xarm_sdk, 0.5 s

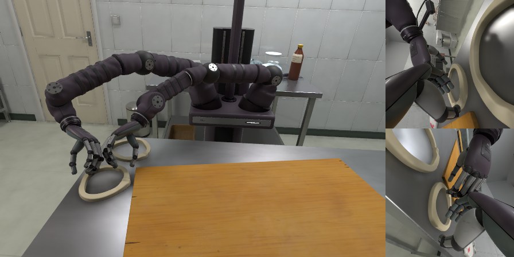R 702 -540 40, 64 3 -76, 7 99 10, 44, tips 15 12 140, 20 69 140, 4 72 141, -12 72 136, -27 75 121. L 654 -420 40, 66 14 -74, -31 95 -10, 39, tips 14 -14 139, 21 -70 141, 4 -68 140, -13 -70 136, -28 -73 121. Camera 1324 -160 548, -88 -3 -47, -5 100 3
right.set_servo_cartesian([702.0, -539.6, 39.7, 172.8, 39.6, 171.3])
right.set_gripper_position(324)
right.move_thumb(14.7, 12.3, 139.6)
right.move_index(20.4, 69.5, 140.2)
right.move_middle(4.1, 72.2, 141.0)
right.move_ring(-12.5, 72.5, 136.0)
right.move_little(-27.2, 75.0, 120.8)
left.set_servo_cartesian([653.6, -420.0, 40.1, -172.4, 42.0, -156.7])
left.set_gripper_position(294)
left.move_thumb(14.5, -14.5, 139.1)
left.move_index(21.0, -70.1, 140.7)
left.move_middle(4.4, -67.7, 140.1)
left.move_ring(-12.5, -70.4, 136.0)
left.move_little(-27.5, -73.2, 120.8)

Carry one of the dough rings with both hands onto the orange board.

right.set_servo_cartesian([701.6, -537.5, 16.7, 172.8, 39.7, 171.5])
right.set_gripper_position(340)
right.move_thumb(14.8, 12.4, 139.7)
right.move_index(21.8, 74.5, 141.1)
right.move_middle(4.1, 72.3, 141.1)
right.move_ring(-12.5, 73.2, 136.0)
right.move_little(-27.2, 74.9, 120.8)
left.set_servo_cartesian([654.2, -420.4, 16.3, -172.7, 41.8, -156.6])
left.set_gripper_position(310)
left.move_thumb(14.6, -14.2, 139.1)
left.move_index(21.0, -70.4, 140.6)
left.move_middle(3.8, -72.7, 140.6)
left.move_ring(-12.5, -70.5, 136.0)
left.move_little(-27.5, -73.3, 120.8)
